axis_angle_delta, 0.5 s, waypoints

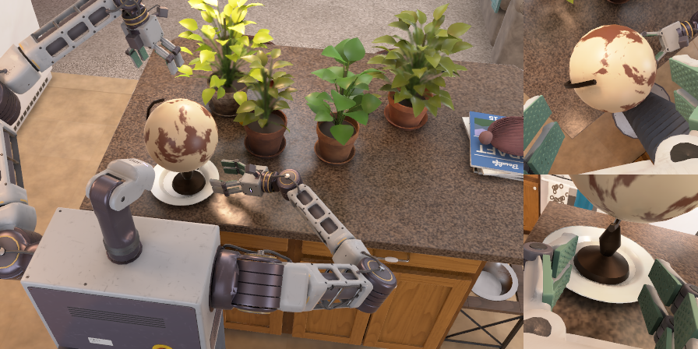R 581 -73 83, 23 95 -23, 97 -23 0, 75. L 622 86 452, 9 -24 -97, -37 -91 19, 112. Camera -557 -336 1339, 68 8 -73, 13 -99 1

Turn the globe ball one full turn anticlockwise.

right position: -0.4 -2.1 0.5; rotation: 0.73 -0.68 0.05 0.5
left position: 0.1 0.1 -0.1; rotation: 0.49 -0.87 0.03 0.2
